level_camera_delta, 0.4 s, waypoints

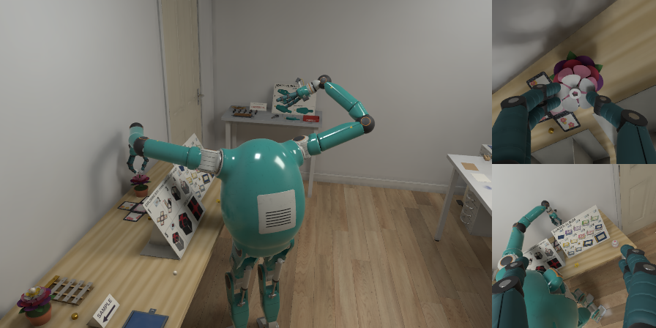R 203 515 1908, -86 50 14, 37 40 84, 126, tips 0 -75 146, 12 74 147, -12 74 147. L -592 902 1875, -4 100 -5, 73 7 68, 36, tips 0 26 145, 12 -27 147, -12 -27 146. Base. Camera 1068, 1 42 91, 100 -1 0

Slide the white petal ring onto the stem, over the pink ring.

R500500500t500500500i500500500m500500500 L500509500501500500484t500495499i500504499m500503499 B500500500
